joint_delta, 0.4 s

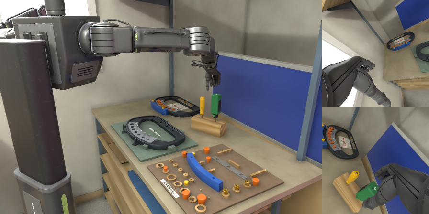R joints 87 48 -106 67 82 -37 22, 668 -333 271, 0 0 -100, 100 9 0, 65, tips 13 0 105, 18 78 105, 3 78 105, -10 79 102, -23 80 90. L joints -67 78 94 128 86 -81 27, 383 401 488, 1 0 -100, -100 0 -1, 81, tips 13 10 103, 18 -89 104, 3 -90 105, -11 -90 102, -24 -88 86. Torso joints 891. Base. Camera -530 -805 609, 79 52 -33, 54 -84 -2

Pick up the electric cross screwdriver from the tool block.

R477434493381447488633499t500499500i500500500m500500500r500500500l500500500 L500499501501501499500500 B500500500
